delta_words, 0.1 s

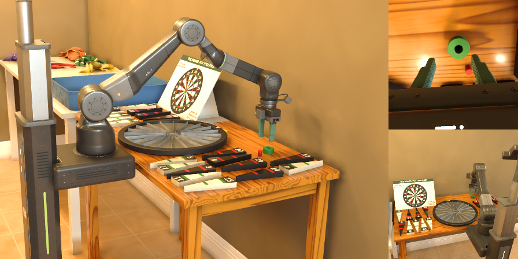R 298 635 2132, -1 100 0, 47 0 -88, 60. Base. Camera 700, 1 28 96, 100 -2 0

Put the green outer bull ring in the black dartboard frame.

R right 12 down 13 near 6 tipaway 0 B500500500
